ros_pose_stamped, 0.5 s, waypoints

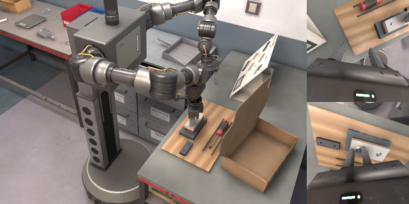R 501 -45 87, 0 0 -100, -41 91 -1, 22. L 495 206 145, 32 -28 -91, -66 -75 0, 68. Base. Camera 814 -1037 1114, -35 66 -66, 88 47 0
right_pose: {position: {x: 0.5014, y: -0.0452, z: 0.0872}, orientation: {x: -0.208, y: 0.978, z: -0.003, w: 0.001}}
right_gripper: {position: 0.0221}
left_pose: {position: {x: 0.4949, y: 0.2056, z: 0.1448}, orientation: {x: 0.914, y: -0.343, z: 0.204, w: 0.076}}
left_gripper: {position: 0.0677}
base: {forward: 0.0000, left: 0.0000, turn_left: 0.000}

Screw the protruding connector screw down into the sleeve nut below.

right_pose: {position: {x: 0.5005, y: -0.0455, z: 0.0873}, orientation: {x: -0.712, y: 0.702, z: -0.002, w: 0.002}}
left_pose: {position: {x: 0.4949, y: 0.2057, z: 0.1451}, orientation: {x: 0.914, y: -0.343, z: 0.204, w: 0.076}}
